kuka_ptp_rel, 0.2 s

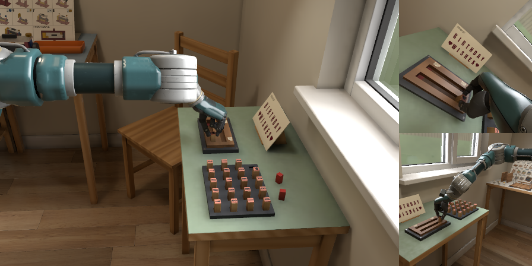R joints 89 40 -113 88 48 -71 105, 636 -220 52, 2 -2 -100, 77 -64 3, 4, tips 15 34 124, 16 60 125, 7 45 63, -10 43 56, -22 42 50. Torso joints 671. Base. Camera -125 -894 687, 61 59 -53, 71 -71 3

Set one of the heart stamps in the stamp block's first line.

PTP_REL {A1 -0.37, A2 0.24, A3 -0.09, A4 0.10, A5 -0.43, A6 0.25, A7 0.23}
GRIP(0.0)
